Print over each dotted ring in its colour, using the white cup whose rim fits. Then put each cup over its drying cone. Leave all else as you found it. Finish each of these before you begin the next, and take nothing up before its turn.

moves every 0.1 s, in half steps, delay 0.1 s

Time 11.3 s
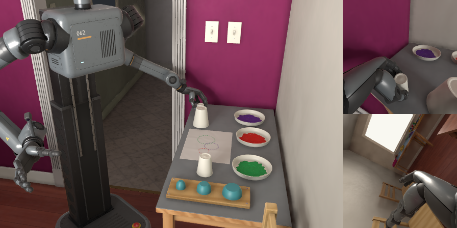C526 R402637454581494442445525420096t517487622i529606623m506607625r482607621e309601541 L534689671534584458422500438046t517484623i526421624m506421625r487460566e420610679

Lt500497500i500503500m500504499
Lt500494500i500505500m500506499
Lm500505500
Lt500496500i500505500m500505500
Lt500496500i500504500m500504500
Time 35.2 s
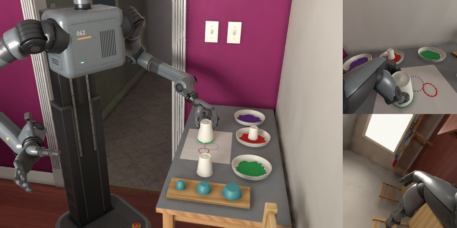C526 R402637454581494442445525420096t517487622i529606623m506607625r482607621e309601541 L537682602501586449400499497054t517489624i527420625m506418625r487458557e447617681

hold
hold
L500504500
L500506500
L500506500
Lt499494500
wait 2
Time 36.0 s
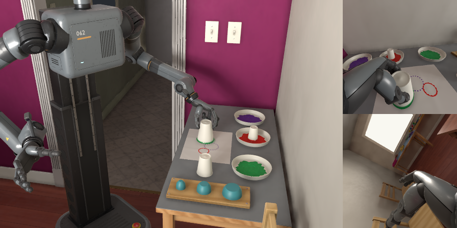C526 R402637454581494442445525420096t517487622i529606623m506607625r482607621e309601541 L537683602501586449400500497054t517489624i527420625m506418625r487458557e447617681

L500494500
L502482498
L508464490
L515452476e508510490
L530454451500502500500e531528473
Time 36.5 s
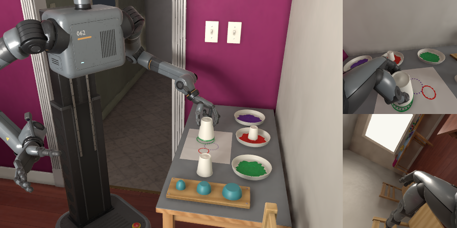C526 R402637455581494442445525420096t517487622i529606623m506607625r482607621e309601541 L538677600501586449400499497054t516489624i527421625m506418625r487458557e447617682

L548464427500504500500e558540457
L559476412500504500500e576544443
L560486408500504500500e578538434
L560492408502506500500e579532428
L560496408502506500500e578526424
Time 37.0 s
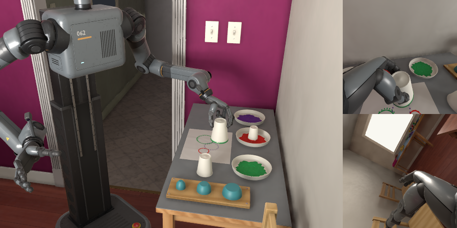C526 R402637454581494442445525420096t517487622i529606623m506607625r482607621e309601541 L552670579499586449400499500054t516489624i527421625m506418625r487458557e463626669

L562498407500504500500e577518420
L562500405500504500500e573510419
L562504405500504498500e568504416
L560510408500504498500e563498413
L556520415500504498500e556490415
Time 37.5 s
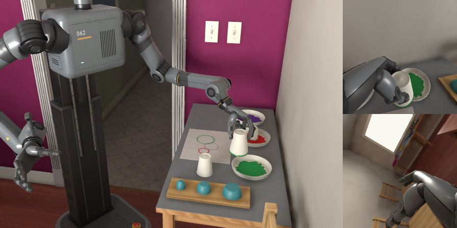C526 R402637454581494442445525420096t517487622i529606623m506607625r482607621e309601541 L569671553496586450400499505054t516489624i527421625m506418625r487458557e484630647

L552530426e547486421
L534540450500502498500e528490441
L515544476
L505538495
L500526502
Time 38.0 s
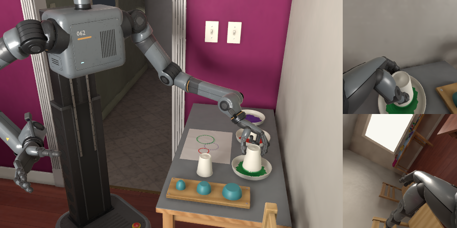C526 R402637454581494442445525420096t517487622i529606623m506607625r482607621e309601541 L578680539495586450400499508054t516489624i527421625m506418625r487458557e494628629

L498514502
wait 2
L500504500t501496500i500502500m500502500
L500502500t500498500i500501500m500501500
Lt500501500i500499500m500499500
L500500502t500501500i500499500m500498500
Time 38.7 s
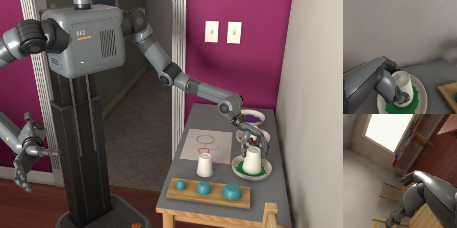C526 R402637454581494442445525420096t517487622i529606623m506607625r482607621e309601541 L578682539496586450400500508055t517490624i527420625m506417625r487458557e495628629

L498496502t500502500i500498500m500498500
L500492502t500503500i500497500m500497500
L500486502t500506500i501493500m500495500r500501501
L499476504t500511500i501487500m500490500r500501505
L498458511t500508500r500502506
L497438513498504500500r500501506e501498522
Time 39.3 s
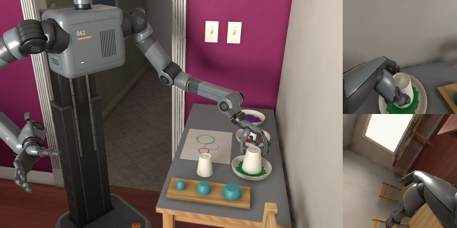C526 R402637454581494442445525420096t517487622i529606623m506607625r482607621e309601541 L578679539496586450400500508069t516496624i527412625m506411625r487459559e494628630

L481426516498508502500r500501505e497498533
L461420520496512503500e491500545
L437434519496514501500e478504552
L417454515496516501500e468508554
L404476512496518501500e460510551
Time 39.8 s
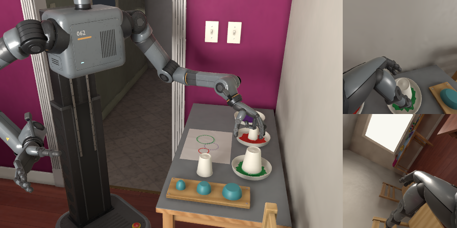C526 R402637454581494442445525420096t517487622i529606623m506607625r482607621e309601541 L570660544492585448401499515080t516501624i528405625m506405625r487460566e492628640

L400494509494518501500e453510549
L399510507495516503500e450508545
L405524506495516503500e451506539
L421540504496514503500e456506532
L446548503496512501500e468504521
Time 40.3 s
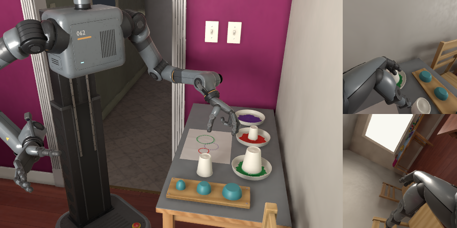C526 R402637454581494442445525420096t517487622i529606623m506607625r482607621e309601541 L544659546483583447405500530080t516501624i528405625m506405625r487460566e479630653

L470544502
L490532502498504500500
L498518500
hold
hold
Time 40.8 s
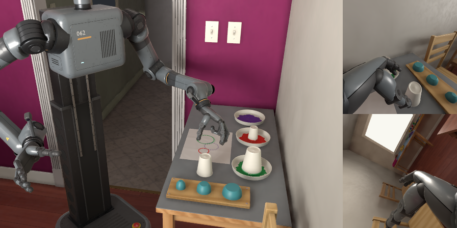C526 R402637454581494442445525420096t517487622i529606623m506607625r482607621e309601541 L536669547480582446407500536080t516501624i528405625m506405625r487460566e474631656

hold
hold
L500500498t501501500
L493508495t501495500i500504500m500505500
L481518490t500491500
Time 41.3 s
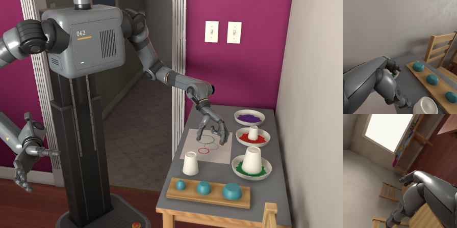C526 R402637454581494442445525420096t517487622i529606623m506607625r482607621e309601541 L536669547480582446407500536080t516502624i528405625m506405625r487460566e475631656

L467534478t500495500i500504500
L459550470t500497500i500504500m500505500
L462556465t500498500i500504500e475518470
L475552467t500501500i500499500m500500499e483516467
L486540474t500496500i500501500m500501500r500500499e492510473
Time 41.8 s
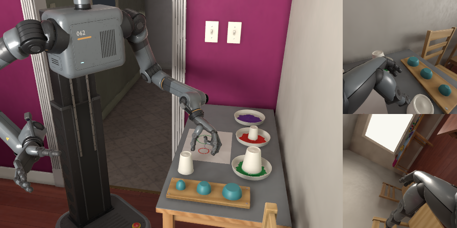C526 R402637454581494442445525420096t517487622i529606623m506607625r482607621e309601541 L527679540479582446407500536066t517495624i527412625m506413625r487460566e470634652

L492526483t500500499i500502500r500500501
L496512493t500499500i500501500r500500501
Lt500495500i500503500m500504500r500499499
Lt500499500i500501500m500501500r500499500
hold
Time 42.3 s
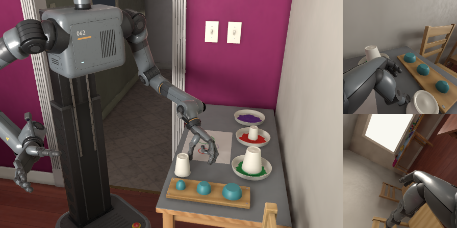C526 R402637454581494442445525420096t517487622i529606623m506607625r482607621e309601541 L525686536479582446407500536063t517493624i527413625m506414625r487460567e469635648

Lt500502500r500500501
Lm500499500
L503494505t500506500i500495500m500494500
L505482513t500509500i501491500m500490500
L502470520500502502500
L495460524500504502500
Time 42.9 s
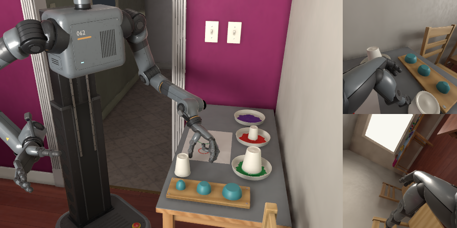C526 R402637454581494442445525420096t517487622i529606623m506607625r482607621e309601541 L526683538479582446407500536074t517498624i528408625m506408625r487459567e469635649

L476456523500510500500t500502500
L449458519500520500500e498484541
L440464515500522500500e498484537
L453476508500516500500e499488527
L472488504500510500500e501492514
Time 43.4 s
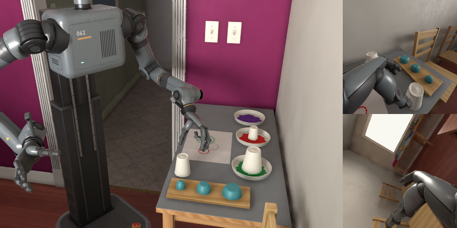C526 R402637454581494442445525420096t517487622i529606623m506607625r482607621e309601541 L517673543473582449412500547080t517502624i528405625m506405625r487459567e469631659

L490496500e501498504
hold
L500500500
hold
hold
L497508496t500496500i500504500m500505500
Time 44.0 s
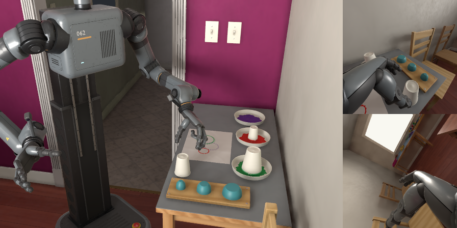C526 R402637454581494442445525420096t517487622i529606623m506607625r482607621e309601541 L513671544471582450414500551080t517502624i528405625m506405625r487459567e469630661

L494518489
L490534480t500496500i500504500m500505500
L484546473t500496500i500504500m500505500
L484546473t500496500i500504500m500505500
L484542475t500496500i500504500e490512473
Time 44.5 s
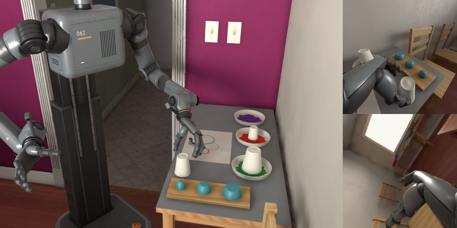C526 R402637454581494442445525420096t517487622i529606623m506607625r482607621e309601541 L510680539471582451414500551069t517496624i527410625m506411625r487459567e468632657

L488530482t500499500i500501500m500501500e490510480
L491520488t500495500i500503500m500503500r500500498e493506487
L497510495t500501500i500500499m500501500r500501500e499504494
Lt500496500i500502500m500502500r500500499e500502498
Lt500501500i500499500m500499500r500500501
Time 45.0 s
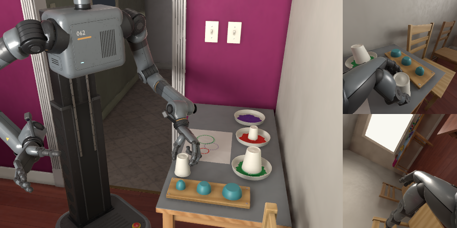C526 R402637454581494442445525420096t517487622i529606623m506607625r482607621e309601541 L508686535471582451414500551062t517493624i527414624m506415625r487460566e467634653

Li500500501
Lt500499500i500503500m500503500
Lt500496500i500505500m500505500
Li500504500m500505500
L500500500498500502500t500496500i500505500m500505500
Lt500496500i500505500m500505500
L500500500500500500500i500505500m500505500
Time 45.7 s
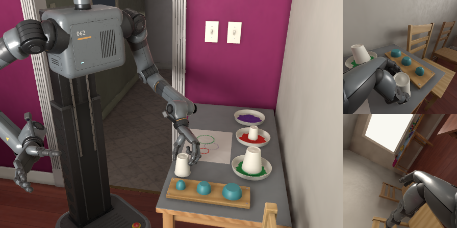C526 R402637454581494442445525420096t517487622i529606623m506607625r482607621e309601541 L508686535470581450414500551053t517489624i527418625m506420625r487459567e467634653

Lt500501500i500505500m500501500
Li500505500
Li499505500
Lt500498500i500501500m500502500
Lt500493499i500501499m500503499r500500499
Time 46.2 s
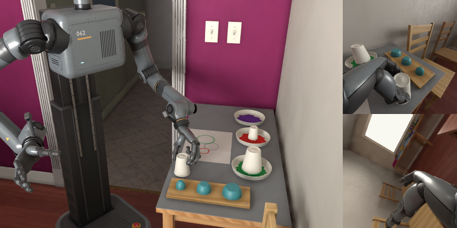C526 R402637454581494442445525420096t517487622i529606623m506607625r482607621e309601541 L508686535470582450414500551049t517490624i526425625m506422625r487459567e467634653

Lt500491499i500501499m500504499r500500497
L500498500i500503499m500504499
L500488500i500504500r500500497
L502478502r500500497
L506464511500498500500m500504499
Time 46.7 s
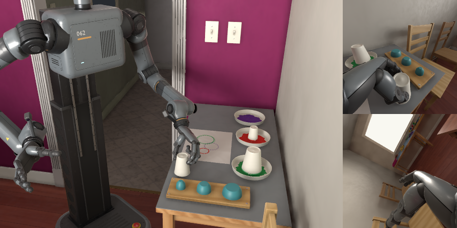C526 R402637454581494442445525420096t517487622i529606623m506607625r482607621e309601541 L508685535470581450414500551046t517487623i526425624m506424625r487459564e467634653

L515456523500494500500r500500497e487496517
L535458548500488500500e483490528
L553468568500482500500e484482542
L562478583500478500500t501494500r500499498e485478546
L565488586500476500500e483480545
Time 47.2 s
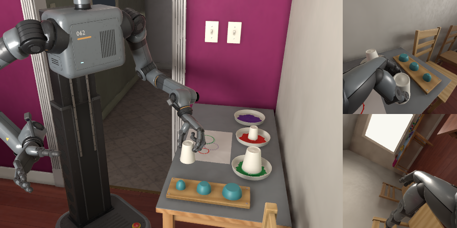C526 R402637454581494442445525420096t517487622i529606623m506607625r482607621e309601541 L515675545475582448410500543045t517487623i526426625m506424624r487459560e464632660

L568496590500474500500e482482539
L568498588500472500500e478484533
L565500586500472500500e479484527
L565500586500472500500e480488521
L566502590502470500500
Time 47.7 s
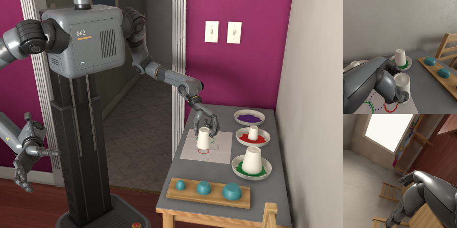C526 R402637454581494442445525420096t517487622i529606623m506607625r482607621e309601541 L532673567487581443402500522045t517487624i526426625m506424624r487458558e459627670

L566502588500470500500
L568502588500468500500e485496505
L568502588500468500500e485502499
L565500586502470500500e491504496
L565500586502470500500
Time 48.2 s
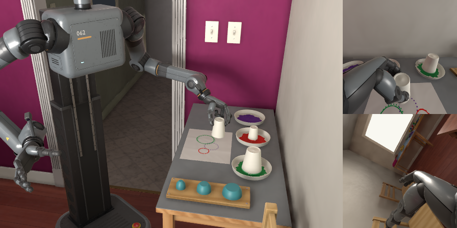C526 R402637455581494442445525420096t517487622i529606623m506607625r482607621e309601541 L550673591503581442400499494045t517487624i526426625m506424624r487458558e455625673

L565500586500468500500
L568500588500468500500
L568502588502470500500e514508487
L567502586502472500500e518510486
L565500584500472498500e524506489
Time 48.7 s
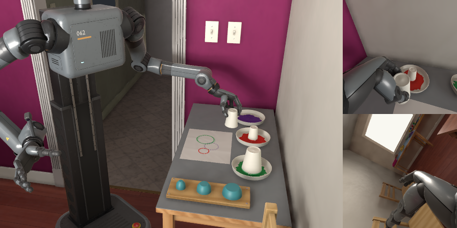C526 R402637455581494442445525420096t517487622i529606623m506607625r482607621e309601541 L571673618521582446407499463045t517487624i526426625m506424624r487458558e457626671

L565500586502472498500e530502489
L567502586502474500500e537500490
L567504584502476500500e543498491
L562508581500478500500e543496491
L556510572500480500500
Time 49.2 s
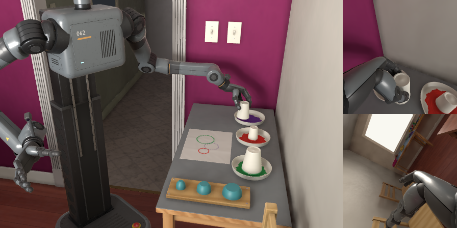C526 R402637454581494442445525420096t517487622i529606623m506607625r482607621e309601541 L589674642533582453419499442045t517487624i526426625m506424624r487458558e466626669

L539512551502486500500
L520514528502492500500
L508508511
hold
L500500500
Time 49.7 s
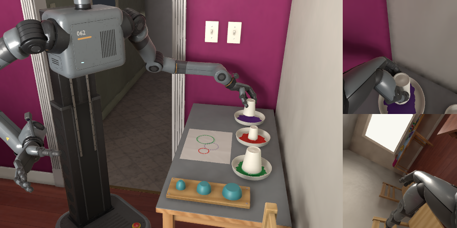C526 R402637455581494442445525420096t517487622i529606623m506607625r482607621e309601541 L598677654538582457426499433045t517487624i526426625m506424624r487458558e474624668

hold
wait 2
L502510498
L502522498500498498500
L504530499
L502534500
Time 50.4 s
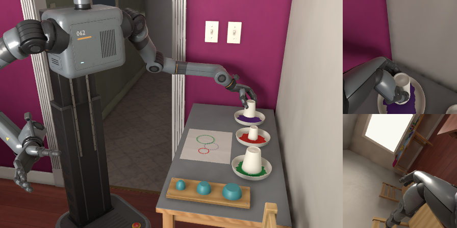C526 R402637454581494442445525420096t517487622i529606623m506607625r482607621e309601541 L599679654539582457426500433045t517487624i526426625m506424624r487458558e475625667

L502528500
L500520500
L500510500
Lt499494500m500503500r500499499
hold
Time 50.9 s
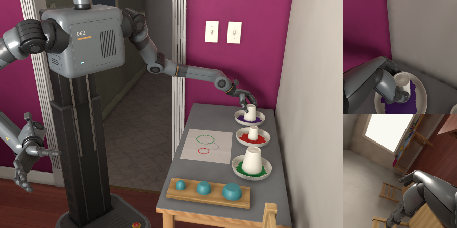C526 R402637454581494442445525420096t517487622i529606623m506607625r482607621e309601541 L599685654540581457426500432045t517487624i526426625m506425624r487458558e476625665

hold
L500498500
L498486498e492502500
L495468495500502500500e487502505
L487454486500506500500e480500512
L470454465500510500500
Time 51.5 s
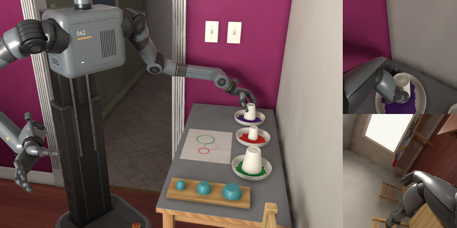C526 R402637455581494442445525420096t517487622i529606623m506607625r482607621e309601541 L599682653539581457426500433045t516486624i526426625m506424625r486457557e475625666

L454460444500514500500
L440474431500516500500
L437484423500518500500e450508504
L434490420500522500500e453506502
L434496422500522500500e460502504
